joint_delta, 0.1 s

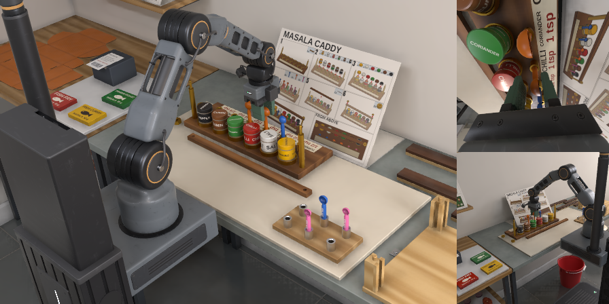R joints -9 36 92 0 51 -80, 556 77 113, 1 0 -100, 100 -1 1, 30. Torso joints 504. Base. Camera -656 -1101 1096, 56 62 -55, 70 -71 -9

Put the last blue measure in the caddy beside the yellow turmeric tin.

hold
